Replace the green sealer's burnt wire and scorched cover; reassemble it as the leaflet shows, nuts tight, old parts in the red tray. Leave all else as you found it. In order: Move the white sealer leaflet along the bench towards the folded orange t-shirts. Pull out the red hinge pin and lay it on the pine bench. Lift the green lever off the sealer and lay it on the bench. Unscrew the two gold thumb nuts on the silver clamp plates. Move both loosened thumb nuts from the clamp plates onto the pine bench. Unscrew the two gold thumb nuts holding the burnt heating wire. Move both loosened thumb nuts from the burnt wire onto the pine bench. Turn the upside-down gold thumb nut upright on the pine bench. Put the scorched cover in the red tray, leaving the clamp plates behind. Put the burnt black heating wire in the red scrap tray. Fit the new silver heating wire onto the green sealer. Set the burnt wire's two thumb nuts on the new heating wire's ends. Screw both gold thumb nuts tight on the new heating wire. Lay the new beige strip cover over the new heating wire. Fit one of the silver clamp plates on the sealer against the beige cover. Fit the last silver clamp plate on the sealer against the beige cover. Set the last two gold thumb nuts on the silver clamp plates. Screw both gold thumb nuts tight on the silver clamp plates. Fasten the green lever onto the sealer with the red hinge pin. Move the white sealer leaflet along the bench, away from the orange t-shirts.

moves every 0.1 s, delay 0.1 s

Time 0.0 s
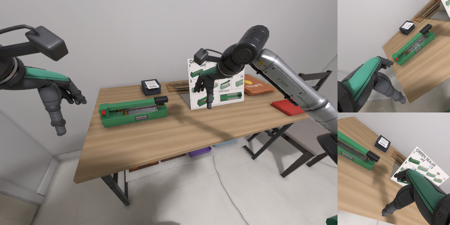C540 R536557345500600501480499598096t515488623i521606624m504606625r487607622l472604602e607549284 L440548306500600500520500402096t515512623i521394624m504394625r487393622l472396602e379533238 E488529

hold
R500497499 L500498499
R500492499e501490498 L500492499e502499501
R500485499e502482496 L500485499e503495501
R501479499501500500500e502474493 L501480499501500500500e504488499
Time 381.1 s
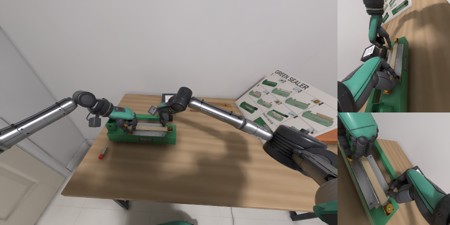C541 R496600350499600501459499591000t515539624i516556625m507543575r490540566l479539560e585567295 L458600336500600501407500463000t516462625i516443625m506456575r490460566l479461559e391559259 E490533

R499505500500563499500t501500501e446510511 L500507500499563500500
R499503500499547499500 L500504499499548500500
R499499500499523499500i499502501 L499500499499524500500t497500499
R499498500500491499500t501499500 L500499500499492500500
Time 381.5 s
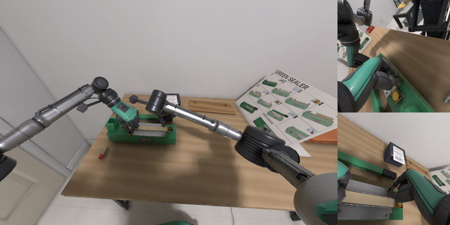C541 R496600350499600501538499592000t515539624i516556625m507543575r490540566l479539560e566571298 L459600336501600501409501541000t518462625i516445625m506456575r490460566l479461559e406558273 E490533

R500498500500462500500 L500499500500462500500t497500500e471504475
R501499499500444500500t500499500i500499500 L500499499500444501500
R501499499500439500500t499500500i500498500 L499499499500438500500t500500501
R501499499500440500500 L500499500500440499500t501500500i500502500
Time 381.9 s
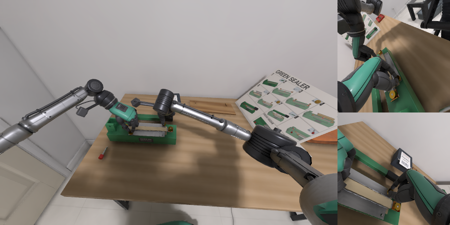C541 R496600349500600500498500600000t516538624i516558626m507543575r490540566l479539560e576569297 L458600335500600500400500502000t514462624i516443626m506456575r490460566l479461559e398559265 E490533

R501499500500444501500 L500499500501445499500
R500499501500447502500i500499499 L501500499501448499500e489508480
R500499501500447502500 L502500499501447500500e503526486
R500499501500446501500 L501500500500446500500e512530496
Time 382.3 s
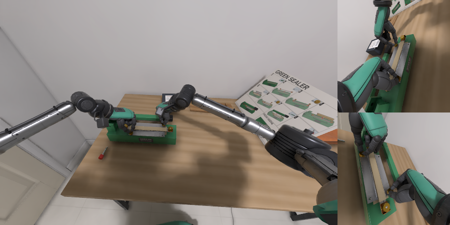C541 R496600349501600500426501567000t515538625i516556626m507543575r490540566l479539560e588565294 L458600335500600500430500429000t515462624i516444626m506456575r490460566l479461559e388560253 E490533

R501499501500445501500 L500499501500445500500
R500499500500444501500 L500500501500444500500
R500499500499442501500 L500500501500441501500
R499499500499441501500i500499500 L500500500500440501500
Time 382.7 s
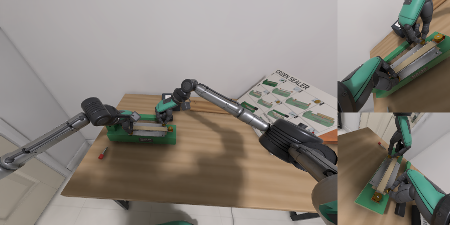C541 R497600349501600501400501496000t515538625i516557625m507543575r490540566l479539560e582563298 L458600335501600500500500400000t515462624i516444626m506456575r490460566l479461559e395569255 E490533

R499502500500456501500 L500502499500456501500
R500505500500480500500e481492507 L500506499500480502500
R501506499500513499500 L500506499499512502500
R501506500500541499500t499500500 L501506498499541501500i500499500
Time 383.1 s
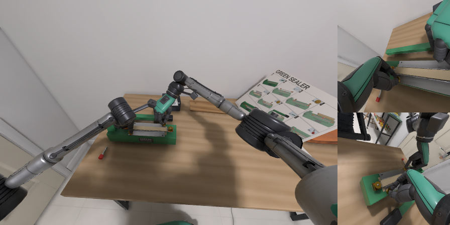C541 R496600349499600501420500440000t516538625i516556625m507543575r490540566l479539560e567559303 L458600336501600501557500418000t515462624i516445626m506456575r490460566l479461559e407575263 E490533

R501506500499556499500 L500506498499556501500
R501506501499559500500 L500506499499559500500t499500500
R501506500499557500500 L501506499499558500500
R501506500500556501500t502500500i500502501 L502506499499556499500
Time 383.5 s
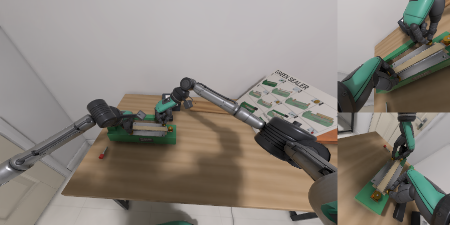C541 R496600350500600501401500513000t513538624i516555625m507543575r490540566l479539560e586563296 L458600336500600501484501401000t516462624i516444625m506456575r490460566l479461559e393569253 E490533

R501506500500555501500 L502506499499555499500t498501501
R501506500500556500500t503500500 L501506499499556499500
R500506499499557500500e487508503 L501506499499557500500
R500506500499560500500i499502500 L500507500499559500500t498502500
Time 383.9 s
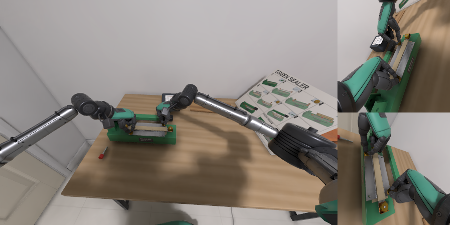C541 R496600350500600501431499573000t514538624i517555626m507543575r490540566l479539560e588564294 L458600336500600501425500434000t516461625i516444625m506456575r490460566l479461559e391566254 E490533

R500506500500562500500 L500507500499562499500
R500506500500563499500t501499500i499502500 L500507500499564499500i500499500
R500505500500559499500 L500506499499560500500
R500501499500538499500e465503506 L499502499499539500500
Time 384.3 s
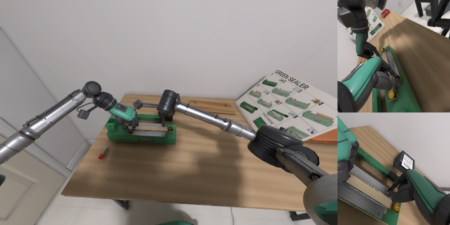C541 R496600350499600501511499599000t516538624i516556625m507543575r490540566l479539560e574569298 L459600336501600501401501514000t516462624i516445625m506456575r490460566l479461559e402564268 E490533

R500498499500512499500 L499499499499512500500
R501498500500479500500 L500498499500479501500
R500498500500454500500t499500501 L500499499500454501500
R501498499500441500500t499500500i500499500 L500499499500441500500e462508461
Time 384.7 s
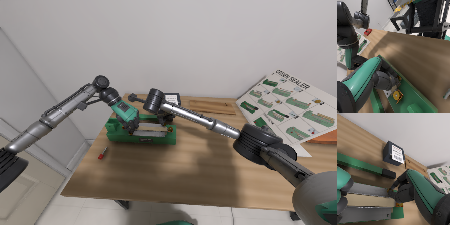C541 R496600349500600500531500595000t517538624i516557626m507543575r490540566l479539560e569569298 L459600335500600500406500534000t514462624i516444625m506456575r490460566l479461559e406562271 E490533

R500498499500438501500 L500499499500438499500t501500500
R500499500500440502500t499500500e538486490 L500499500501440499500t501499500
R500500500500442502500e527482495 L501499500501443499500e483505474
R501499500500445502500e518473502 L501499500501445499500i500501500
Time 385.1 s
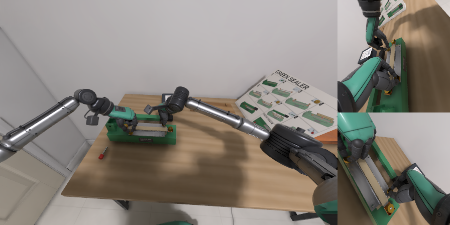C541 R496600349501600500448501586000t516538624i516556626m507543575r490540566l479539560e586565295 L458600335499600499413499451000t514463625i516443625m506456575r490460566l479461559e393565256 E490533

R501498501500447502500e505476507 L501499500501447499500
R501498502500448502500 L500500500500448500500
R500499501500447501500i500499500 L501500500500447500500
R500500500500446501500 L501500501500446501500
